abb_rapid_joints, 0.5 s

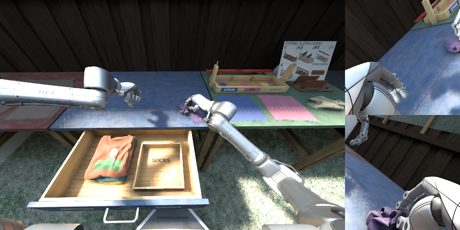R joints 25 34 -31 118 28 -44 22, 665 -98 836, 43 38 -82, 67 47 57, 0, tips 19 51 131, 29 62 135, 6 60 135, -11 55 132. L joints 87 76 -96 129 44 -45 74, 622 201 908, 10 -4 -99, -93 36 -10, 35, tips 14 -25 135, 25 -76 136, 6 -76 135, -12 -77 132. Torso joints 600. Base. Head 0 45. Camera 136 1 1301, 70 0 -71, 0 -100 0
T_ROB_R: MoveAbsJ [25.0,34.2,-30.9,117.6,27.5,-44.4,21.9], vmax, fine, tool0;
T_ROB_R: g_MoveTo 0.0;
T_ROB_R: Set_thumb [18.9,50.9,130.5];
T_ROB_R: Set_index [28.6,62.2,135.4];
T_ROB_R: Set_middle [6.2,60.0,135.1];
T_ROB_R: Set_ring [-10.9,55.1,131.7];
T_ROB_L: MoveAbsJ [86.7,76.2,-96.4,128.9,43.7,-45.3,74.0], vmax, fine, tool0;
T_ROB_L: g_MoveTo 35.1;
T_ROB_L: Set_thumb [14.3,-25.0,134.6];
T_ROB_L: Set_index [25.2,-76.3,135.5];
T_ROB_L: Set_middle [6.4,-76.4,135.3];
T_ROB_L: Set_ring [-11.8,-77.1,131.5];
Set_torso [600.3];
Set_base [0.0,0.0,0.0];
Set_head [0.1,45.0];

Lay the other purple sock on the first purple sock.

T_ROB_R: MoveAbsJ [42.6,41.0,-35.1,114.0,49.3,-55.6,19.7], vmax, fine, tool0;
T_ROB_R: Set_thumb [20.9,73.9,118.5];
T_ROB_R: Set_index [21.6,41.3,127.4];
T_ROB_R: Set_middle [5.9,50.1,130.0];
T_ROB_R: Set_ring [-10.9,55.7,131.7];
T_ROB_L: g_MoveTo 35.2;
T_ROB_L: Set_thumb [14.4,-24.8,134.6];
Set_base [-0.1,0.1,0.0];
Set_head [-0.1,44.9];
